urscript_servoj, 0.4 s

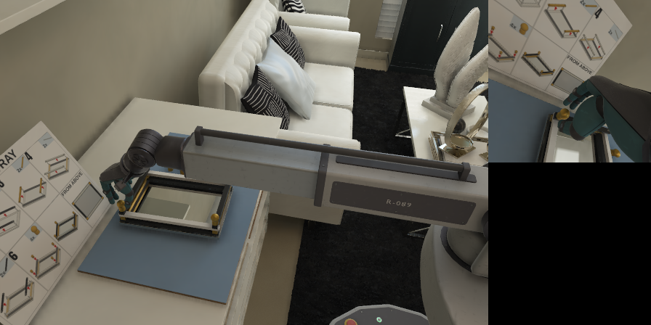R joints -3 87 264 -8 -53 16, 886 65 94, -1 0 -100, 98 -17 -1, 29, tips 15 23 123, 24 67 123, 6 68 123, -9 31 78, -18 32 70. Torso joints 614. Base. Camera 364 696 839, 22 -75 -63, -96 -29 2
servoj([-0.0524, 1.5271, 0.264, -0.1398, -0.9221, 0.2833])
rq_move(175)
set_thumb([0.015, 0.023, 0.123])
set_index([0.024, 0.067, 0.123])
set_middle([0.006, 0.068, 0.123])
set_ring([-0.009, 0.031, 0.078])
set_little([-0.018, 0.032, 0.070])
set_torso([0.614])
set_base([0.000, 0.000, 0.0000])

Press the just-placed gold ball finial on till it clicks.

servoj([-0.0535, 1.5181, 0.264, -0.1417, -0.9121, 0.2862])
rq_move(191)
set_thumb([0.015, 0.028, 0.122])
set_index([0.024, 0.068, 0.123])
set_middle([0.006, 0.067, 0.123])
set_little([-0.018, 0.032, 0.071])
set_base([0.000, 0.000, 0.0001])
